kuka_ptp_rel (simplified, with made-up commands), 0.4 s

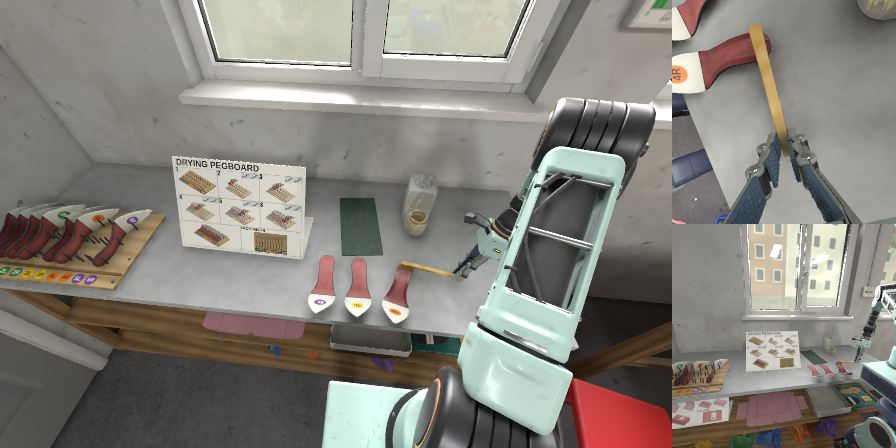R joints 23 56 -10 90 24 54 58, 462 -182 47, -14 30 -94, 95 -23 -22, 12. Torso joints 408. Base. Head 6 49. Camera -2 143 762, 66 7 -75, 10 -99 0

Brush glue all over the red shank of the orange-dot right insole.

PTP_REL {A1 -2.69, A2 -0.81, A3 0.23, A4 1.27, A5 0.31, A6 -0.70, A7 2.23}
GRIP(9.0)
